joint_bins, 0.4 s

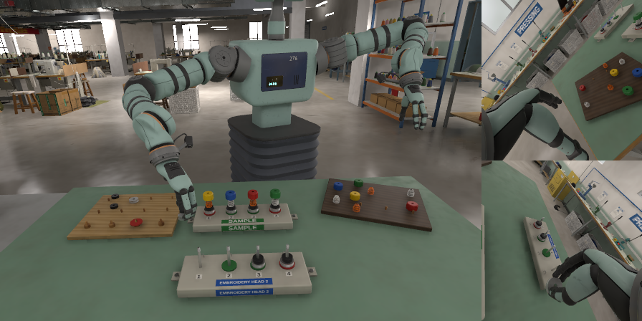R joints 31 76 -32 82 98 -55 9, 520 -473 115, -1 0 -100, 98 22 -1, 14, tips 12 24 104, 20 49 105, 6 52 104. L joints 91 92 -96 131 76 -49 65, 427 259 206, 0 0 -100, -94 34 0, 81, tips 13 10 103, 18 -89 104, 3 -90 105. Torso joints 317. Base. Camera 1086 -541 457, -87 31 -37, 35 94 -3

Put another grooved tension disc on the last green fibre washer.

179 78 108 79 97 112 145 1 128 128 128 128 128 128 128 128 128 128 128 128 128 128 128 128 255 128 128 128 128 128 128 128 128 128 128 128 128 128
